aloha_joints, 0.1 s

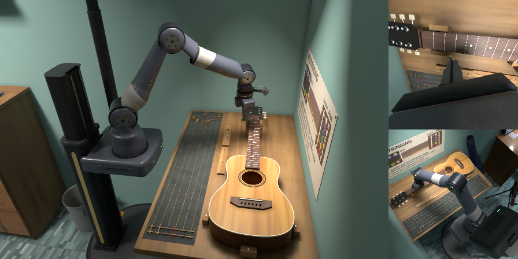R joints -20 42 74 8 60 -6, 552 204 130, 4 14 -99, 37 -92 -12, 4. Torso joints 527. Base. Camera 569 -975 816, -18 82 -54, 98 19 -4
[-0.341, 0.731, 1.285, 0.140, 1.041, -0.106, 0.04, 0.527, 0.000, 0.000, 0.000]

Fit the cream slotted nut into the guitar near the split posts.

[-0.382, 0.775, 1.205, 0.150, 1.046, 0.090, 0.00, 0.527, 0.000, 0.000, 0.000]
